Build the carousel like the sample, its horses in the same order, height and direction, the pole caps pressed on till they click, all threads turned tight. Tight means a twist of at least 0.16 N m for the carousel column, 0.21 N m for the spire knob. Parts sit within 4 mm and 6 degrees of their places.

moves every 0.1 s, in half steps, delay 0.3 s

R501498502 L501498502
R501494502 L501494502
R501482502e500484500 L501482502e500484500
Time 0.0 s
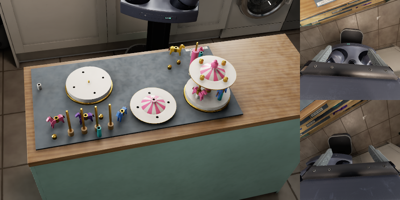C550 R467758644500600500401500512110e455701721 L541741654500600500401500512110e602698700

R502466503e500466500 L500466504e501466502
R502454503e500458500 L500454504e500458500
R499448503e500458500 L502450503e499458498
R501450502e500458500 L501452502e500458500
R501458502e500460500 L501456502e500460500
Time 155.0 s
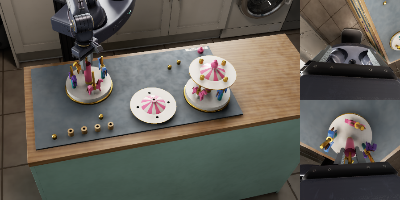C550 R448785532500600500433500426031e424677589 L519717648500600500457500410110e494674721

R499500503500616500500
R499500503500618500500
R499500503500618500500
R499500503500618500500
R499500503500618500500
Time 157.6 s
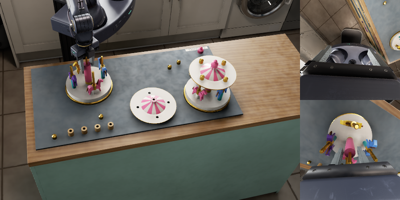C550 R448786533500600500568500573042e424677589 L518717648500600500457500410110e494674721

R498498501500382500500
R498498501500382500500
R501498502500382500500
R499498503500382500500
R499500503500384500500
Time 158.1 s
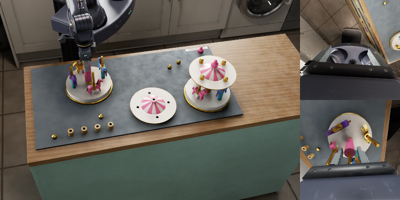C550 R448785533500600500476500597042e424677589 L518717648500600500457500410110e494674721

R498500501500384500500
R498498501500384500500
R499498503499384498500
R499498503499384498500
R499498503500382500500
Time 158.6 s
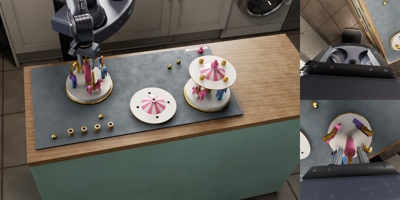C550 R448786533500600501403500522042e424677588 L518717648500600500457500410110e494674721

R498498501500384500500
R498498501500382500500
R499498503500382500500
R499498503498384501500
R499500503498386501500
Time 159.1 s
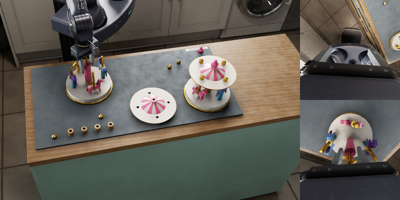C550 R448785533500600501436501423042e424677588 L518717648500600500457500410110e494674721

R499500503500384500500
R498498501500384500500
R498498501500382500500
R498498501500382500500
R499498503500384500500
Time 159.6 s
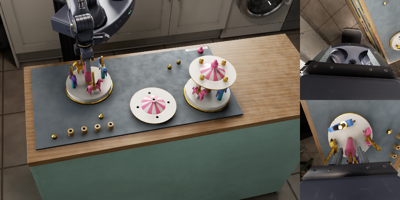C550 R448786533499600500539500408042e424677588 L518717648500600500457500410110e494674721

R499498503500388500500
R499498503500406500500
R498500501500434500460
R498500501500464500460
R499498503500488500460
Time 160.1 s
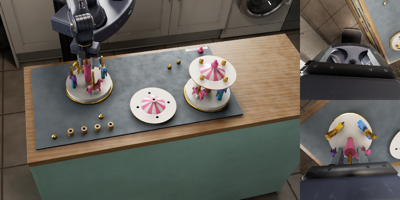C550 R448785533499600500599501490042e424677589 L518717648500600500457500410110e494674721

hold
R499498503499500498490
R499498503499500498490
R499498503500504500490
R499498503500526500500
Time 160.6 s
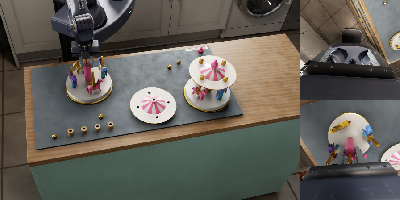C550 R448786533499600500599501513031e424677589 L518717648500600500457500410110e494674721

R499498503500552500500
R499498503500582500500
R499498503500604500500
R499498503500612500500
R499498503500616500500
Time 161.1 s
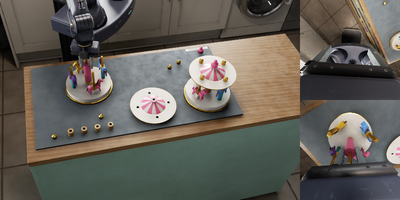C550 R448786533500600500599500485031e424677589 L518717648500600500457500410110e494674721

R499498503500618500500
R498498504500618500500
R498498504500618500500
R499498503500618500500
R499498503500618500500
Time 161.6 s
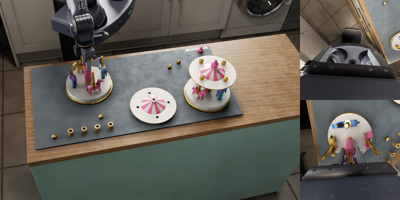C550 R448786533500600500535500406031e424677588 L518717648500600500457500410110e494674721

R499498503500616500500
R499498503500618500500
R498498504500616500500
R498498504500614500500
R499498503500618500500
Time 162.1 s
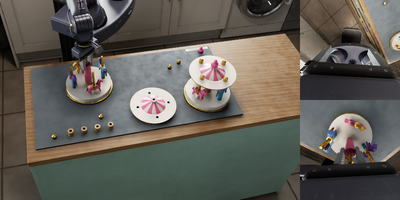C550 R448786533500600500431500427031e425677588 L518717648500600500457500410110e494674721

R499498503500618500500
R499498503500618500500
R499498503500616500500
R499498503500616500500
R499498503500616500500
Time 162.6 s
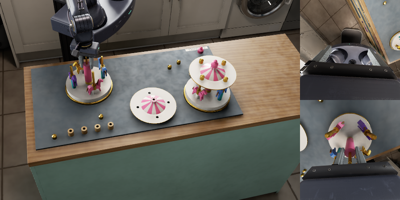C550 R448786533500600500404500528031e425677588 L518717648500600500457500410110e494674721

R499498503500618500500
R499498503500618500500
R499498503500618500500
R499498503500618500500
R499498503500614500500
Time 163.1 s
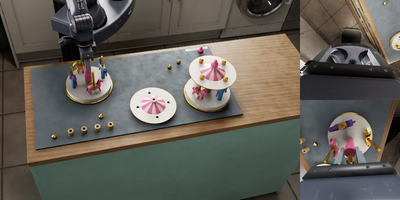C550 R448786533500600500481500598031e424677589 L518717648500600500457500410110e494674721

R499498503500594500500
R499498503500568500511
R499498503500536500500
R499498503500512500500
hold
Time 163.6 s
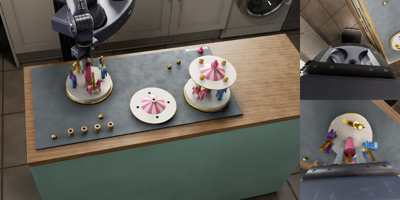C550 R448786533500600499571500571031e425677589 L518717648500600500457500410110e494674721

hold
hold
hold
hold
hold
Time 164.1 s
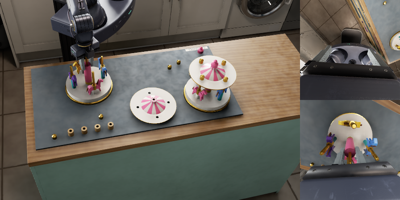C550 R448786533500600499578500563031e425677589 L518717648500600500457500410110e494674721

hold
R498498501500476500500
R498498501500448500500
R499498503500420500500
R499498503500400500500
R499498503500392500500
